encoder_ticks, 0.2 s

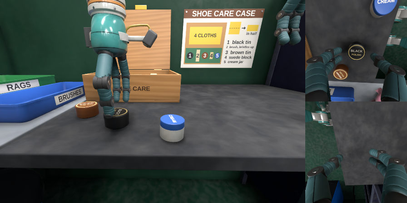R joints 140 96 -88 118 113 -96 53, 435 -293 180, 0 -1 -100, 100 -1 0, 63, tips 0 -41 145, 12 40 147, -12 40 147. L joints 113 56 -69 119 -86 92 -91, 426 75 52, 0 0 -100, -100 0 0, 69, tips 0 44 146, 12 -42 147, -12 -42 147. Torso joints 330. Base. Head 0 17. Camera 182 0 126, 96 0 -29, 0 -100 0
3640,3136,1044,3387,3335,960,2645,63,0,-41,145,12,40,147,-12,40,147,3335,2683,1260,3406,1065,3096,1016,69,0,44,146,12,-42,147,-12,-42,147,330,0,0,2048,2048,2243

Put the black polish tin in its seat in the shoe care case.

3640,3136,1044,3387,3335,960,2645,64,0,-41,145,12,40,147,-12,40,147,3327,2681,1256,3409,1056,3091,1018,67,0,44,146,12,-42,147,-12,-43,147,330,0,0,2048,2050,2242
